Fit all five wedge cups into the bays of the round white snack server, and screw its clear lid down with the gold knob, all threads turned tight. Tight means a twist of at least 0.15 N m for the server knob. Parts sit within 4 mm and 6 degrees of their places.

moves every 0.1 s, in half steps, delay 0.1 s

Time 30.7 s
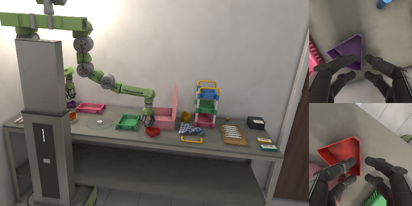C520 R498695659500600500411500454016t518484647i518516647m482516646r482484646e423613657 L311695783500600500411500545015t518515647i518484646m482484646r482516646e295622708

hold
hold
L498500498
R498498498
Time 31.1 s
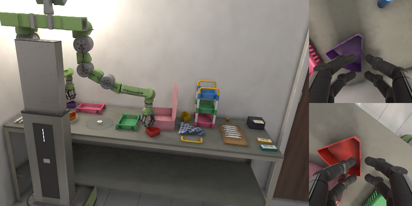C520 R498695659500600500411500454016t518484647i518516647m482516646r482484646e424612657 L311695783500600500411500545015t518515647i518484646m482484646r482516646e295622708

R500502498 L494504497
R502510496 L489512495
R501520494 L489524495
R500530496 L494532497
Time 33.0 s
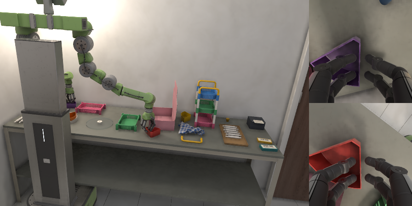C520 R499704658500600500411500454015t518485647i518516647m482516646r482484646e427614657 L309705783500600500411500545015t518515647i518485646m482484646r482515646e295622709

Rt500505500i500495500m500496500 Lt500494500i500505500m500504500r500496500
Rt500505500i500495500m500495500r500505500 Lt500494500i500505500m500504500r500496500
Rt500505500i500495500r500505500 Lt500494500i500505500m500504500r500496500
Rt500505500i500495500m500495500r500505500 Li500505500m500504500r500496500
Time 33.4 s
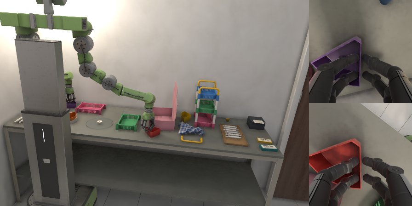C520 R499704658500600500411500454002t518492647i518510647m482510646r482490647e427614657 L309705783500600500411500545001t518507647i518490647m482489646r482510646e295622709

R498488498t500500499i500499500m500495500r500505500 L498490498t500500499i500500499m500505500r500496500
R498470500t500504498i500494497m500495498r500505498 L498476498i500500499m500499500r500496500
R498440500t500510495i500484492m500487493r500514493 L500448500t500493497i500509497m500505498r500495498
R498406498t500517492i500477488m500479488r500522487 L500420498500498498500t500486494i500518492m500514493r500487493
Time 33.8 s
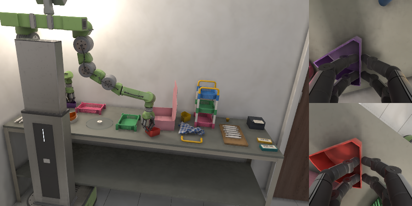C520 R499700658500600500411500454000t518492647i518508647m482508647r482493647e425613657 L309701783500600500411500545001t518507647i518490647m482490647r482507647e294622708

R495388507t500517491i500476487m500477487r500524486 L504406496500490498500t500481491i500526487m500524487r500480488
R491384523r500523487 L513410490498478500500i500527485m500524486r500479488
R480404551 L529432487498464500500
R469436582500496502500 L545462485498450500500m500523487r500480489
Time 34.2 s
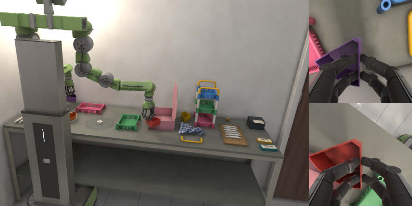C520 R498677662501600500411501455000t518494646i518507646m482507646r482494646e419608659 L311682782500600501406500534000t518504646i518491647m482492646r482505645e295620706

R458468606498494502500 L550486482498444498500m500523488
R449486617500494502500e471496531 L548496482498444498500e508498497
R439496618500494502500e469498530 L539498485500452498500e514502496
R435498614500492502500 L523498489500468500500
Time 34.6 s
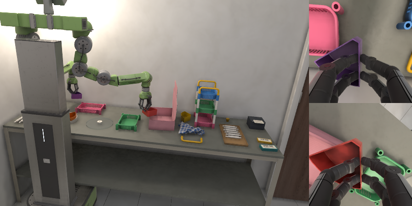C520 R488670685500600499413500451000t518494646i518507646m482507646r482494646e413607665 L322679778500600500400500494000t518504646i518491647m482492646r482505645e298620705

R428498611502490500500 L509498491500484500500
R424498605502488500500 L502498496500494498500
R415500600502488502500
R411498597502488502500
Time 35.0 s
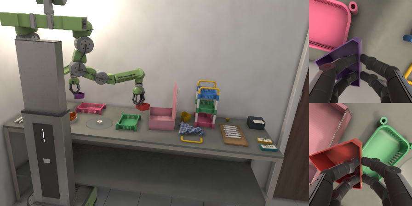C520 R473670709500600499417500444000t518494646i518507646m482507646r482494646e405609670 L325679777501600500401501483000t518504646i518491647m482492646r482505645e299619704

R406498591502486500500
R399500584502486500500
R392500575502486502500
R387498567502486502500
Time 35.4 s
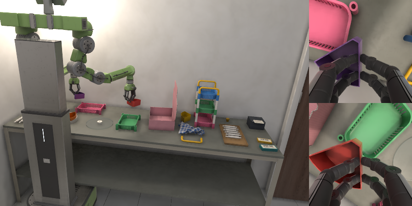C520 R452671729501600499423500436000t518494646i518507646m482507646r482494646e398610672 L325679777501600500401501483000t518504646i518491647m482492646r482505645e299619704

R382498560502486502500
R377500550500486502500
R374498545500486502500e472500499
R373498537502488502500e473500497
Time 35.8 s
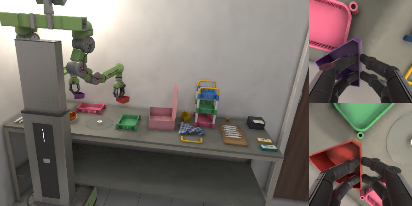C520 R426671741501600499430500428000t518494646i518507646m482507646r482494646e391611672 L325679777501600500401501483000t518504646i518491647m482492646r482505645e299619704

R372498529502488502500e475504495
R369500519500490502500e477506497
R369498513500492502500e478504499
R368500507500492502500e480504500
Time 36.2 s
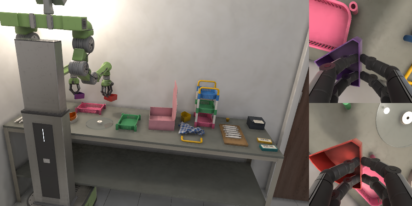C520 R398670747501600499436500423000t518494646i518507646m482507646r482494646e386612671 L324679777501600500401501483000t518504646i518491647m482492646r482505645e299619704

R371500503500494502500e480502502
R381498498500496502500
R405498495500496504500
R437500495
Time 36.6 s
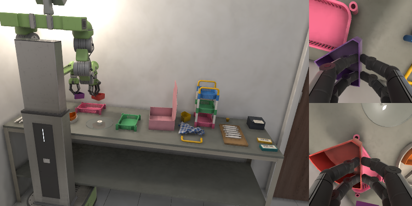C520 R371670748501600499440500420000t518494646i518507646m482507646r482494646e382612672 L324679777501600500401501483000t518504646i518491647m482492646r482505645e299620704

R467510496
R488526497
R498536498
R500538498
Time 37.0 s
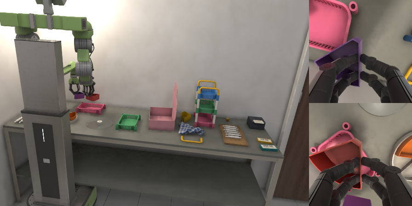C520 R365674747500600499440499420000t518494646i518507646m482507646r482494646e381614672 L324679777501600500401501483000t518504646i518491647m482492646r482505645e299620704

R502528498502500500500
hold
R500500498
hold
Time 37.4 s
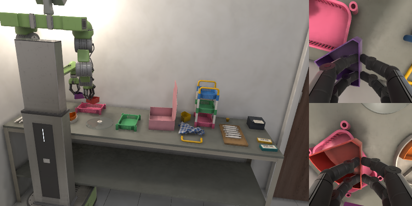C520 R365679747500600500440500420000t518494646i518507646m482507646r482494646e381616672 L324679777501600500401501483000t518504647i518491647m482492646r482505645e299620704

hold
B497500500
Li500528484m500523487 B487500500
B473500500
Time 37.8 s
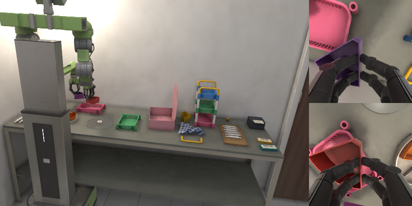C520 R365680747500600500440500420000t518494646i518507646m482507646r482494646e381616669 L324679777501600500401501483000t518504647i518491647m482492646r482505645e299620702

B460499500
B449499500
B442499500
B440500500
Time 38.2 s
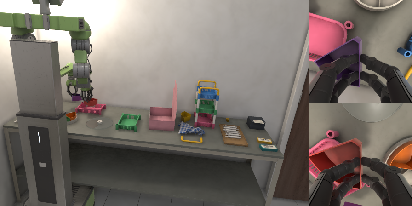C520 R363679728500600500440500420000t518494646i518507646m482507646r482494646e379616648 L322679758501600500401501483000t518505647i518492647m482492646r482505645e296620680

B442499500
B446499500
B454499500
B466500500
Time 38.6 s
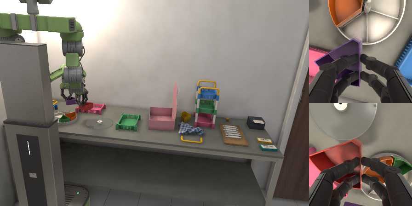C520 R360679702500600500440500420000t518494646i518507646m482507646r482494646e376616625 L319679732501600500401501483000t518505647i518492647m482492646r482505645e294620658

B479500500
hold
hold
hold
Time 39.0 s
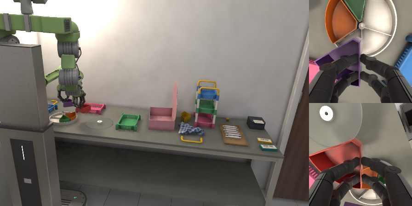C520 R359679694500600500440500420000t518494646i518507646m482507646r482494646e375616620 L318678724501600500401501483000t518505647i518492647m482492646r482505645e293620653

hold
hold
hold
hold
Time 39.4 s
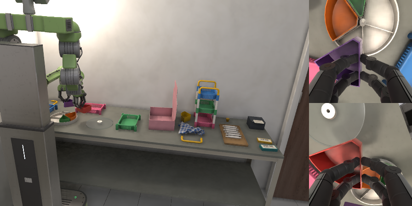C520 R359680696500600500440499420000t518494646i518507646m482507646r482494646e375616620 L319679726501600500401501483000t518505647i518492647m482492646r482505645e293620652

hold
hold
hold
L496514500503496490500
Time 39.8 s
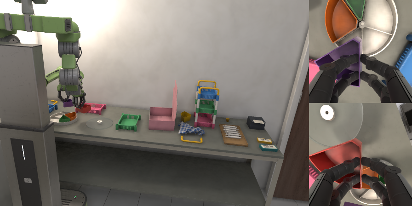C520 R359679695500600500440500420000t518494646i518507646m482507646r482494646e375616620 L318679725501600500401501483000t518505647i518492647m482492646r482505645e293620653

L491526495506490481500
Ri500477488r500523486 L491530493507492487500
L497528494504498496500
L500518496
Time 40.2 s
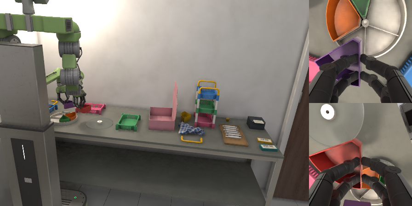C520 R359679695500600500440500420000t518494646i518507646m482507646r482494646e375616620 L317685725509600503403510479000t518505647i518492647m482492646r482505645e290623649

L500506500
hold
hold
hold
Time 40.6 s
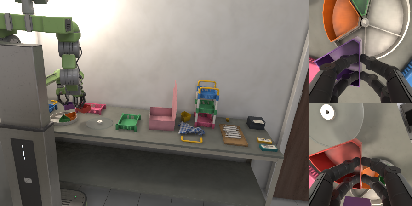C520 R359679696500600500440500420000t518494646i518507646m482507646r482494646e375616620 L318687725510599503403510479000t518505647i518492647m482492646r482505645e290623649

hold
hold
L502498496
L502498496
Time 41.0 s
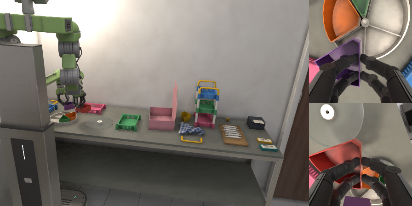C520 R359679695500600500440500420000t518494646i518507646m482507646r482494646e375616620 L318686725510599503403510479000t518505647i518492647m482492646r482505645e290623649

Lt500484492r500481490
hold
hold
L501500488
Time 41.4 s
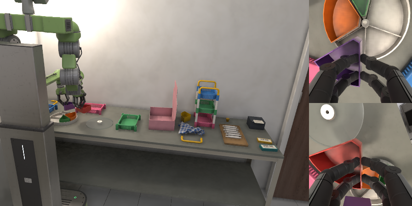C520 R359679695500600500440500420000t518494646i518507646m482507646r482494646e375616620 L318686725510599503403510479000t518505647i518492647m482492646r482505645e290623649

L500506480
L499520478
L500532482500502498500
L501536488
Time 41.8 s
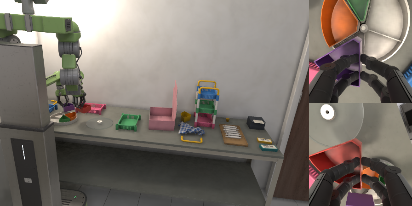C520 R359679695500600500440500420000t518494646i518507646m482507646r482494646e375616620 L318691721510599503403511479000t518505647i518492647m482492646r482505645e289625645

L500532496500500500500
L500528498
L500522498
L500518500
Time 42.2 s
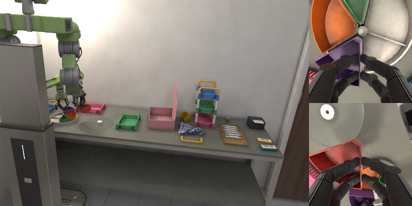C520 R359679696500600500440500420000t518494646i518507646m482507646r482494646e375616620 L318697721510599503403510479000t518505647i518492647m482492646r482505645e289625646

L502516502
L502516500
L500518498
L498518498
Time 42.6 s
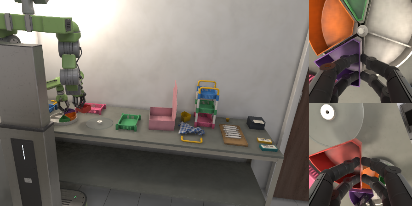C520 R359679695500600500440500420000t518494646i518507646m482507646r482494646e375616620 L318701721510599503403510480000t518505647i518492647m482492646r482505645e290625647

L500516498
L500510496
L500502498
hold
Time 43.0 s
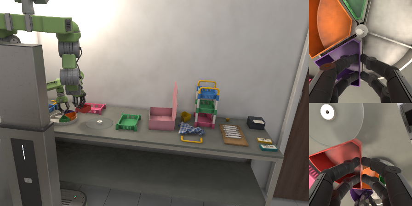C520 R359679695500600500440500420000t518494646i518507646m482507646r482494646e375616620 L318704721510599503403511479000t518505647i518492647m482492646r482506645e290626647

hold
Lt500492496i500515493m500512494r500490495
Lt500501500i500501500m500501500r500499500
Li500499500m500499500r500501500
Lt500501500i500498500m500498500r500501500
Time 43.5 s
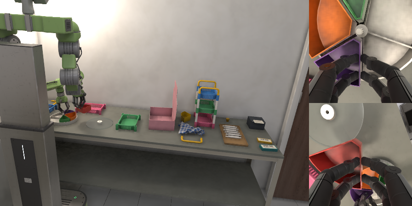C520 R359679695500600500440500420000t518494646i518507646m482507646r482494646e375616620 L318704721510599503403511479000t518507647i518490647m482491646r482507646e290626647

Lt500502500r500502500
Lt500503500i500498500m500498500r500502500
Lt500509499i500493499m500492500r500508500
Li500494499m500493500
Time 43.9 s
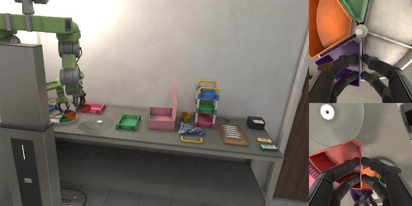C520 R359679695500600500440500420000t518494646i518507646m482507646r482494646e375616620 L318704721510599503403510479008t518511647i518487647m482487646r482510646e290626647

Lt500505500i500497500m500496501
Lm500500501
L500490498m500501500
L500474498r500500501
